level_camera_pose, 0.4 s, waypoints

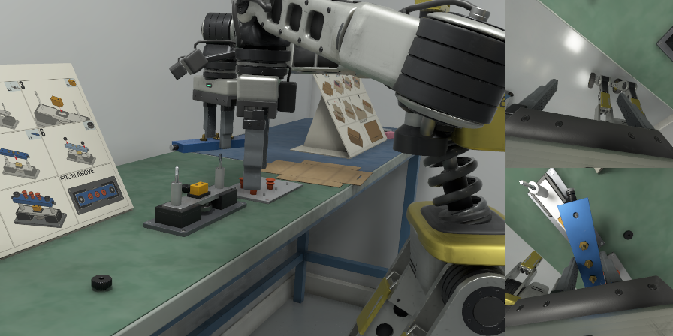R -57 197 1108, 0 100 0, -64 0 77, 40. L 13 164 729, 0 100 0, 8 0 100, 110. Base. Camera 331, 1 22 98, 100 -5 0
R486549527500600500436500577040 L503541432500600500508500600110 B500500500

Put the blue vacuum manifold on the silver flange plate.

R486549499500600500411500546030
